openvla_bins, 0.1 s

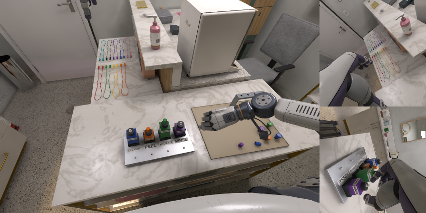R 195 79 609, -41 19 89, -84 29 -45, 17, tips 15 24 124, 15 70 126, 6 43 74, -10 40 65, -22 39 59. L -195 -279 393, 0 63 77, 20 76 -62, 96, tips 15 12 123, 21 -106 124, 4 -106 125, -13 -107 122, -28 -104 102. Base. Camera 688, 0 -63 -77

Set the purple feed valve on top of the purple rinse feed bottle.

142 132 130 121 139 131 47 128 128 128 128 128 128 128 128 128 128 128 128 128 128 128 128 128 128 128 128 128 255 128 128 128 128 128 128 128 128 128 128 128 128 128 128 128 128 128 128
